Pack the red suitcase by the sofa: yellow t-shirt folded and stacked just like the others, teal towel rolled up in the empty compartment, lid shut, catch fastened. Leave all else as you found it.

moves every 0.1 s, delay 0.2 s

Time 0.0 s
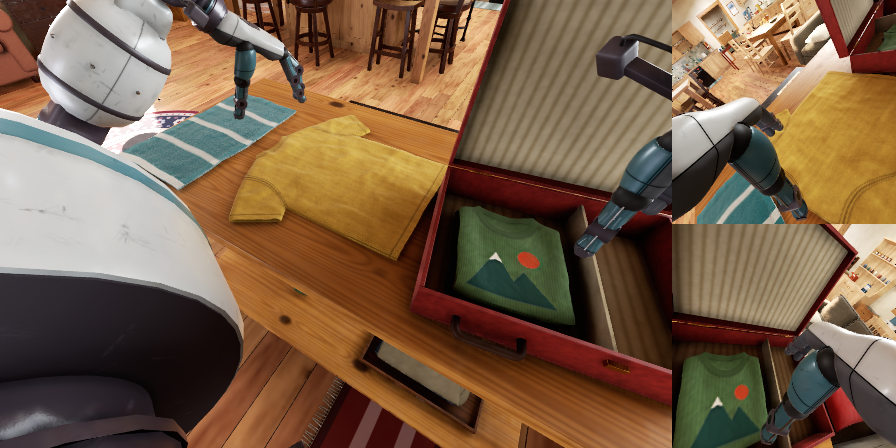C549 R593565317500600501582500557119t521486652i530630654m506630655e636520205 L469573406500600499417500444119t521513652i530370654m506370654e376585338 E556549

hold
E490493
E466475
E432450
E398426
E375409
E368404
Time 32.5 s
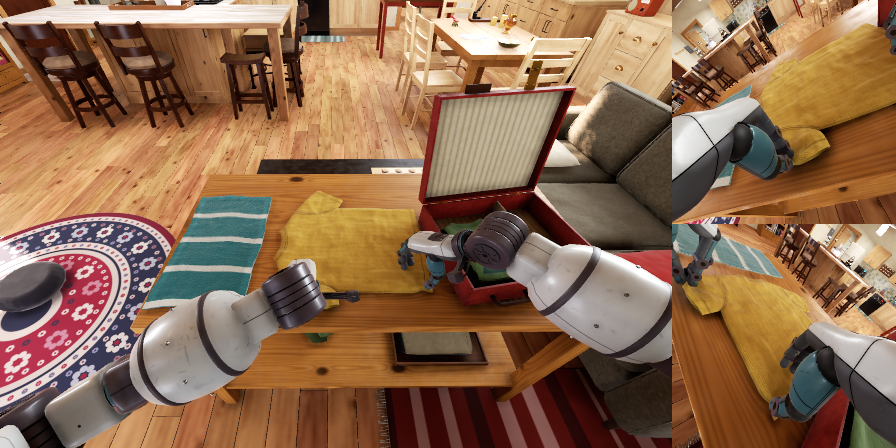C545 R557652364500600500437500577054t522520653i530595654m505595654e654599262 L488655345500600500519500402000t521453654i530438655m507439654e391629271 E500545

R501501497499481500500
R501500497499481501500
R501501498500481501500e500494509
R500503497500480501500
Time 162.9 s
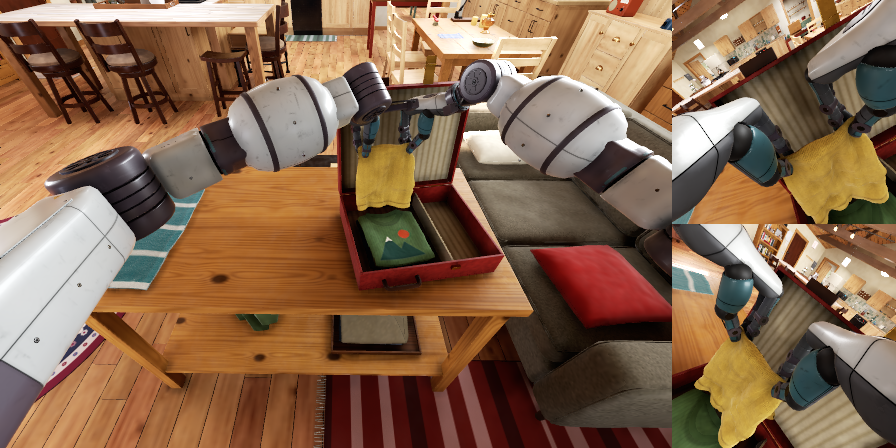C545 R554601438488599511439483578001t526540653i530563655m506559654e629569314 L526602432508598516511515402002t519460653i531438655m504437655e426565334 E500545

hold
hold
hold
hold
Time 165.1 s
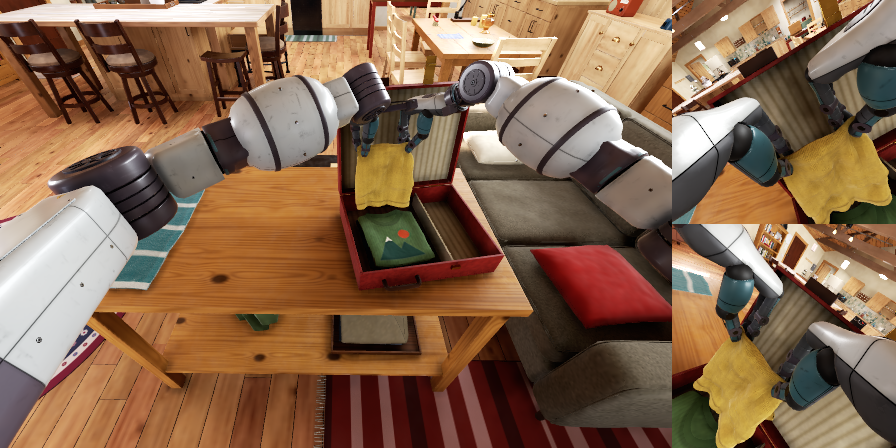C545 R553602441487598513439482577001t526540653i530563655m506559654e627570315 L525603436507598517511516402002t519460653i531438655m504437655e427565335 E500545

R501515497504500501500 L499516498
R502513491 L501513491503500501500
R504510485503500501500 L502510486503500501500e492506497
R504507483 L503508483503500501500e491504497
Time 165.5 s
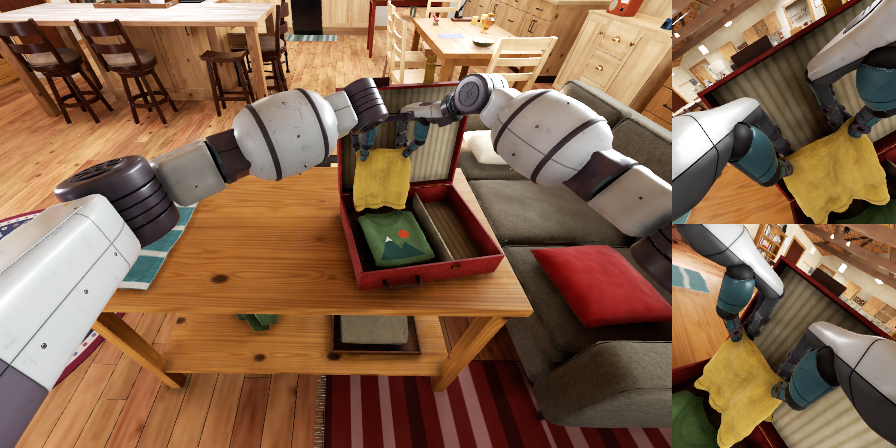C545 R553608441486598517439478576001t526540653i530563655m506559654e628573313 L525609435507598521511520403002t519460653i531438655m504437655e427569333 E500545

R504505482502500500500 L502506482
R503505482502500500500 L503505482502500500500
R503507482e516502484 L502507483
R504508483502499501500e515502485 L503508484502500501500
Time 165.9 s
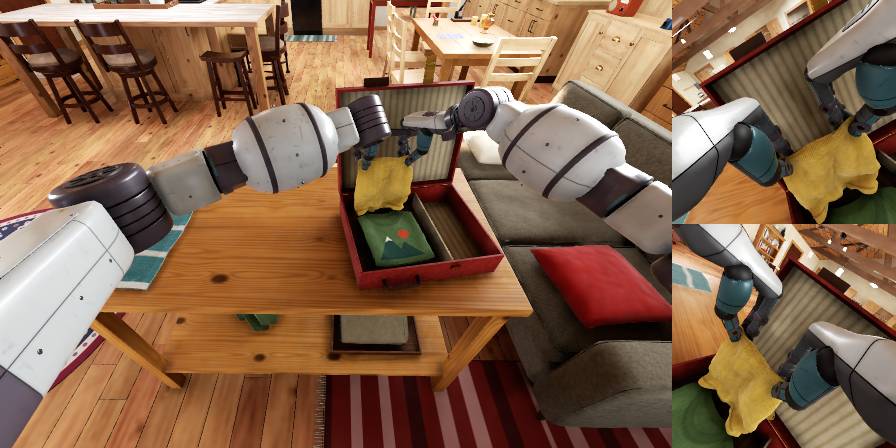C545 R555611435486597520439476576001t526540653i530563655m506559654e634576307 L526611429506597524510523403002t519460653i531438655m504437655e424571332 E500545

R504508483 L503508484
R504509482502500501500 L504509483502500501500
R504508483 L503509484
R503509483501500500500 L502509484502500500500
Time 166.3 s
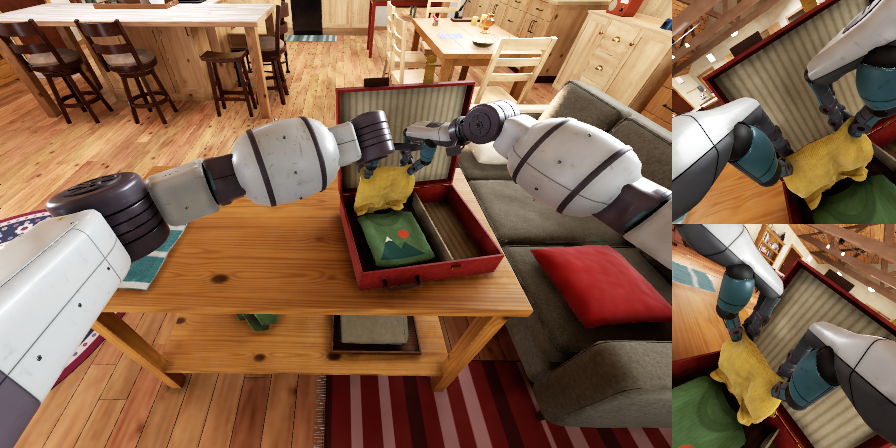C545 R556614428485596522439473575001t526540653i530563655m506559654e640577301 L527615422505596526510526404002t519460653i531438655m504437655e422574331 E500545

R503508483502499500500 L502509484
R503510483 L502510484502500500500e496505497
R504510484502500501500 L503509484502500501500
R504509484502500501500 L503509485
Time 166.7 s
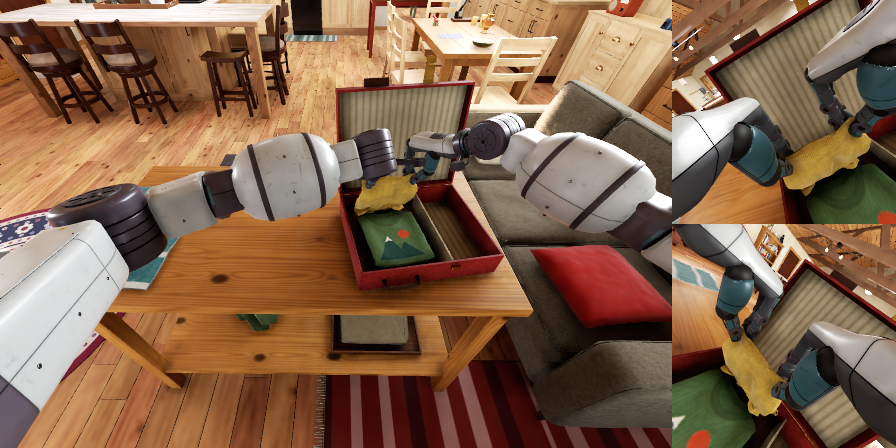C545 R557618422485596524439472574001t526540653i530563655m506559654e644579295 L529618416506596529510528405002t519460653i531438655m504437655e421578329 E500545

R504510483 L503511484501500501500
R503509484502499500500 L503511485502500500500
R503510484502500500500 L503511485502500500500
R503511484502500501500 L502511485502500501500
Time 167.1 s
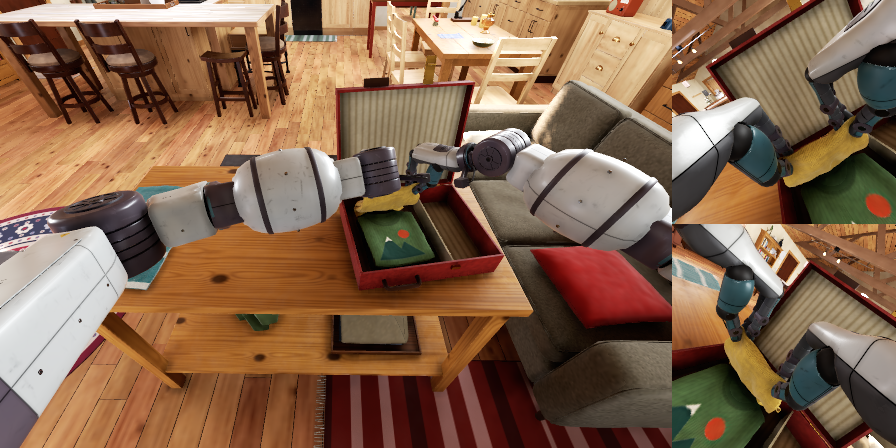C545 R559621417484595526440470574001t526540653i530563655m506559654e647580291 L530622411505595531510530405002t519460653i531438655m504437655e420580329 E500545

R504511484502500501500 L503510485502500501500e499505498
R503511485 L503511485502500501500
R503510486502499500500 L502510487502500500500
R502508488 L502509489
